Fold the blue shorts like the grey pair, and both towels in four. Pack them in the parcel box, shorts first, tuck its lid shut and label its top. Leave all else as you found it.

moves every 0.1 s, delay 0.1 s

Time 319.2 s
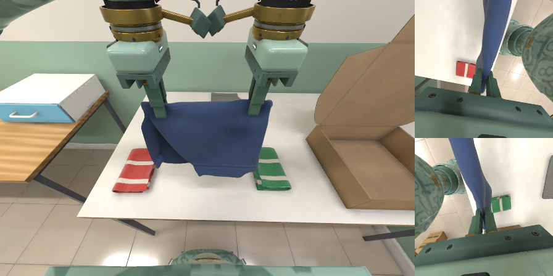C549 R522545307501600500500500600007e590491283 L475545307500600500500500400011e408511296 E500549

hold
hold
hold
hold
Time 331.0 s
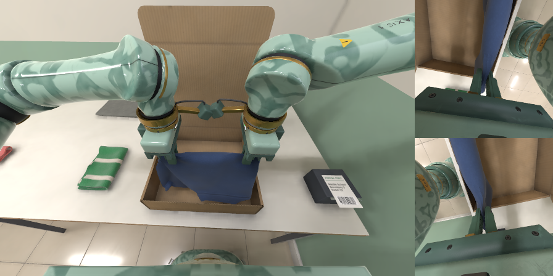C549 R523576297500600500504500600007e594505291 L477576299500600500496500400011e406533300 E500549

hold
hold
hold
hold
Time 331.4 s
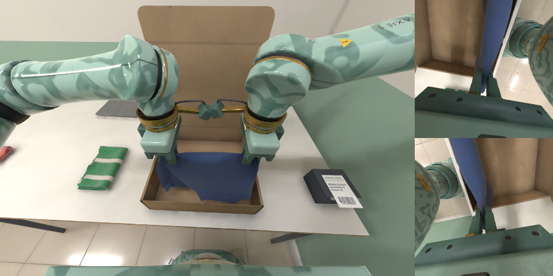C549 R523576297500600500504500600007e594505291 L477576299500600500496500400011e406533300 E500549

hold
hold
hold
hold
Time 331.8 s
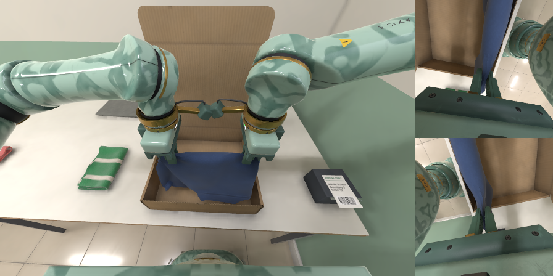C549 R523576297500600500504500600007e594505291 L477576299500600500496500400011e406533300 E500549

hold
hold
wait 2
R500505497499500500500 L500505497499500500500
R500511496498500500500 L500511496498500500500e500513501
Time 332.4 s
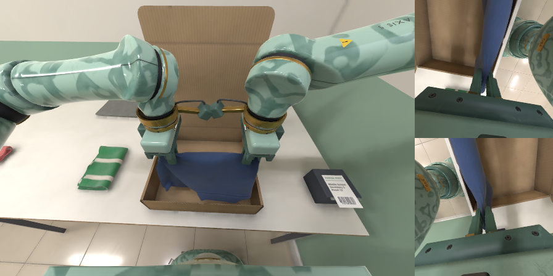C549 R523576297500600500504500600007e594505291 L477576299500600500496500400011e406533300 E500549

R500513496498500500500 L500513496498500500500
R500513497498500500500e499504503 L500513496498500500500
R500512497498500500500 L500512497498500500500
R500512497498500500500 L500512498498500500500
